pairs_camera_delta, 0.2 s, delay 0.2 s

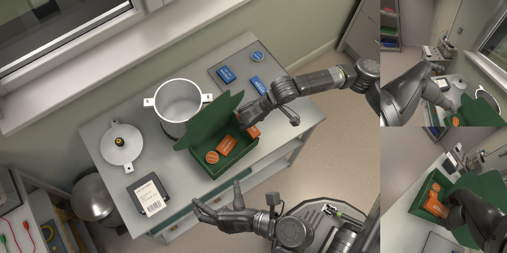R 214 -8 1239, 0 21 98, -86 51 -11, 17, tips 15 25 124, 15 69 125, 6 45 65, -10 42 58, -22 41 53. L 68 176 879, -32 -46 83, 90 -43 11, 96, tips 15 12 123, 24 -105 124, 6 -106 125, -10 -40 67, -21 -39 59. Base. Camera 1294, -10 -38 -92

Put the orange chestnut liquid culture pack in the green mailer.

R: position x=-67 y=+51 z=+19 rotation rx=-0.2 ry=-1.0 rz=-2.4 grip=-15 thumb thumb_x=+1 thumb_y=+9 thumb_z=-2 index index_x=+1 index_y=-7 index_z=-1 middle middle_x=+0 middle_y=+0 middle_z=+0 ring ring_x=+0 ring_y=+0 ring_z=+1 little little_x=+1 little_y=+0 little_z=+0 | L: position x=+0 y=+1 z=+0 thumb thumb_x=+0 thumb_y=+0 thumb_z=+0 index index_x=+0 index_y=+0 index_z=+0 middle middle_x=+0 middle_y=+0 middle_z=+0 ring ring_x=+0 ring_y=+0 ring_z=+0 little little_x=+0 little_y=+0 little_z=+0 | base forward=+0 left=+0 turn_left=+0.0
